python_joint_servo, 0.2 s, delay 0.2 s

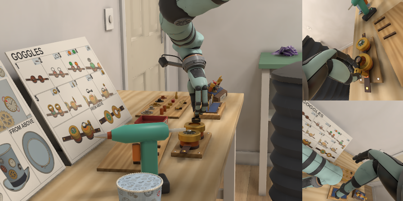R joints 123 43 -92 116 -124 89 -105, 405 0 407, 0 0 -100, 100 0 0, 81, tips 13 -10 103, 18 89 104, 3 90 105. L joints 71 16 -88 68 139 -126 -105, 374 64 78, 0 0 -100, 80 -60 0, 10, tips 14 -27 104, 20 -51 105, 5 -48 104. Torso joints 362. Camera -214 1082 374, 57 -79 -22, -81 -58 -3
right.servo_j([2.148, 0.754, -1.610, 2.031, -2.168, 1.551, -1.824])
right.gripper.move(0.081)
right.move_thumb(0.013, -0.010, 0.103)
right.move_index(0.018, 0.089, 0.104)
right.move_middle(0.003, 0.090, 0.105)
left.servo_j([1.239, 0.280, -1.527, 1.191, 2.427, -2.198, -1.841])
left.gripper.move(0.010)
left.move_thumb(0.014, -0.027, 0.104)
left.move_index(0.020, -0.051, 0.105)
left.move_middle(0.005, -0.048, 0.104)
torso.move(0.362)

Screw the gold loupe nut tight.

right.servo_j([2.149, 0.754, -1.610, 2.033, -2.168, 1.552, -1.823])
left.servo_j([1.158, 0.468, -1.436, 1.255, 2.447, -1.752, -1.462])
left.gripper.move(0.012)
left.move_thumb(0.014, -0.026, 0.104)
left.move_index(0.020, -0.052, 0.105)
left.move_middle(0.005, -0.049, 0.105)
